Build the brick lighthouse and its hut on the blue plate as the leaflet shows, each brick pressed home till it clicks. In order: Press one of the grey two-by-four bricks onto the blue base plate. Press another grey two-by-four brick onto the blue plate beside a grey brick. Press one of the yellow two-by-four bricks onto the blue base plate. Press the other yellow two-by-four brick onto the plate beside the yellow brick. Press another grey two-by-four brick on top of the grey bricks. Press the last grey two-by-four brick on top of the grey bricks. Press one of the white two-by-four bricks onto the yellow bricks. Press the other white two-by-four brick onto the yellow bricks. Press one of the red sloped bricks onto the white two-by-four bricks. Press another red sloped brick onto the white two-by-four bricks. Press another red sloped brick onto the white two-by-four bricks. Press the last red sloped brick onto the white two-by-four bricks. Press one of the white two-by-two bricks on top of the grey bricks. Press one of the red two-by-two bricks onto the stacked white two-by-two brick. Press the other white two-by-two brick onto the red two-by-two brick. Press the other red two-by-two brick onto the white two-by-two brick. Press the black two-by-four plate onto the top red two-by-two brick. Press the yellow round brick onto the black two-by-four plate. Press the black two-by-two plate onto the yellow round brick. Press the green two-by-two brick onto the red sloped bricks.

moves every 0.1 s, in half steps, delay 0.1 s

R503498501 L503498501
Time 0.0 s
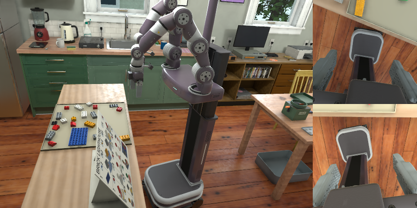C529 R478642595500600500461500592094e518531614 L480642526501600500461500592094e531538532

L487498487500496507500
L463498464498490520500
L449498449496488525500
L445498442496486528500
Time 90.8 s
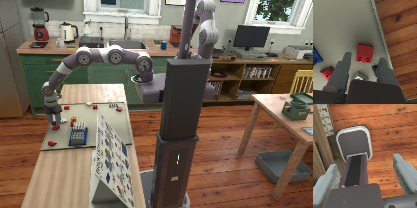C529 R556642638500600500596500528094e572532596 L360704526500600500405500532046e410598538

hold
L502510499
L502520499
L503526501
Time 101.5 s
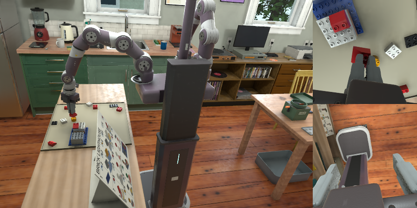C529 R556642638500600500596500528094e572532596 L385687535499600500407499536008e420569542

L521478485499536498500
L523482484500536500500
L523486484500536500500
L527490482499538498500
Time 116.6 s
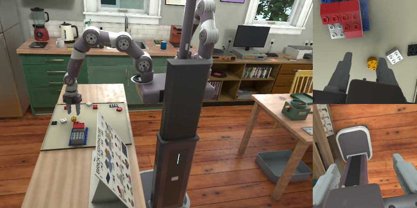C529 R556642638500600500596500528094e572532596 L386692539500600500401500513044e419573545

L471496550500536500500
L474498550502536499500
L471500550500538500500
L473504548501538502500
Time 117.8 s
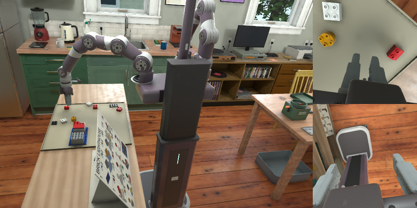C529 R556642638500600500596500528094e572532596 L367695570500600499444501583019e413585565

L474516546501536502500
L476522542500536500500
L480524537500532500500
L484526528501522502500
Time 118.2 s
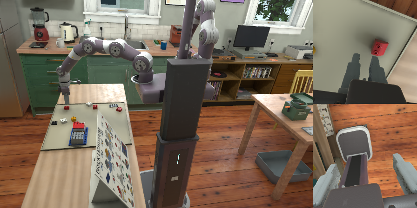C529 R556642638500600500596500528094e572532596 L361699580500600499468501595019e411594570

L490524518501512502500
L497516506
L501504502
L502498499501500502500
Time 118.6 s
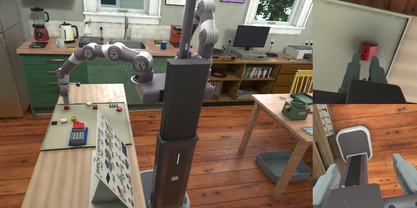C529 R556642638500600500596500528094e572532596 L358704584500600499479501598019e410602573

L502496499
L502498499
L499504498500498500500
L498512497500496500500
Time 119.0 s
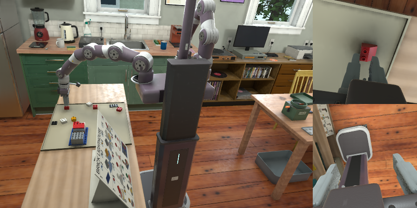C529 R556642638500600500596500528094e572532596 L358705584500600500479500598019e410602573

L498516497
L501514497
L502510499
L502506499
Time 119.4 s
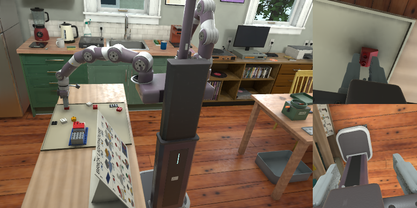C529 R556642638500600500596500528094e572532596 L357708584500600500477500597019e410606573

hold
hold
L502496499500498500481
hold
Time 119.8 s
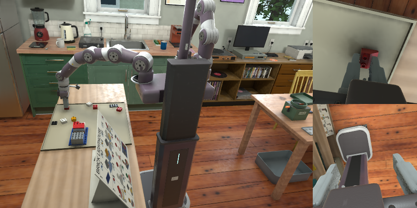C529 R556642638500600500596500528094e572532596 L357709584500600500477500597014e410607573

hold
L503498498
hold
L502498499
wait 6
L508482490
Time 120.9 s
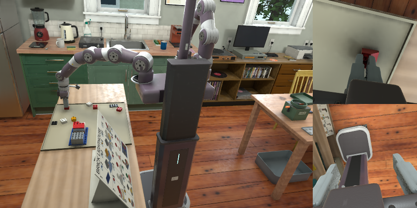C529 R556642638500600500596500528094e572532596 L357709584500600500476500597008e410608573

L517464481
L534450459500502500500
L551448437
L563448421
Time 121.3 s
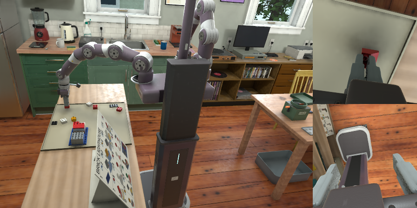C529 R556642638500600500596500528094e572532596 L360703580500600500477500597008e410598570

L566454415
L569460413499502498500
L569466413
L569470413499502498500
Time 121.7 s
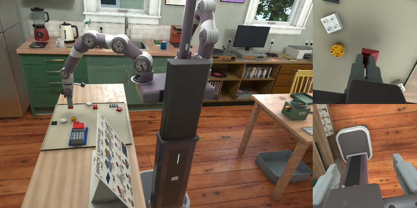C529 R556642638500600500596500528094e572532596 L373694563499600500478500598008e415579560

L570472410499502498500
L572476409499502498500
L573480411
Re500502500 L569490413499502498500e523474440
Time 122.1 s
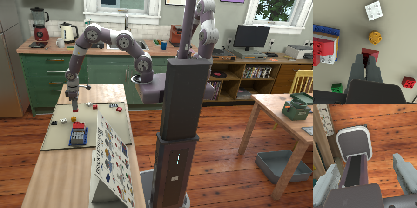C529 R556642638500600500596500528094e572532596 L388688544499600501479499598008e422569548

L563500419e519484442
L546512440e511500456
L528520465e501512474
L514514485
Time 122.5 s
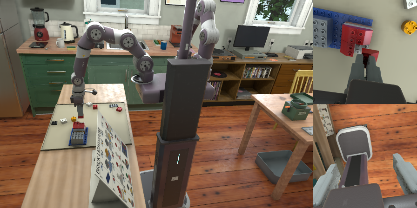C529 R556642638500600500596500528094e572532596 L400688528499600501480499598008e426566536

hold
L503498501
hold
L503500501
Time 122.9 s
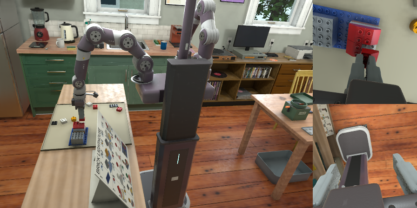C529 R556642638500600500596500528094e572532596 L402690526500600500480500598008e426567534

L501506502500502500500
L499514503
L498518501
L500520500
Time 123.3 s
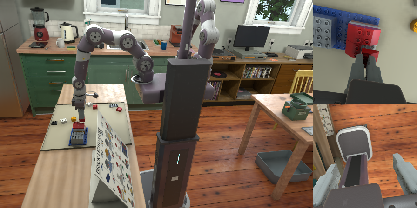C529 R556642638500600500596500528094e572532596 L402691527500600500481500598008e425568534

L502518499
L502514499
L501510497
L502506499
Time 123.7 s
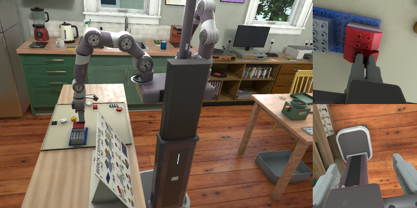C529 R556642638500600500596500528094e572532596 L401696526500600500481500598008e423572534

L500504500
hold
hold
L502500499
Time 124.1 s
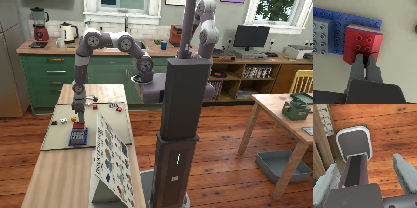C529 R556642638500600500596500528094e572532596 L401697526500600500481500598008e423573533

hold
L502502499498500501500
hold
hold
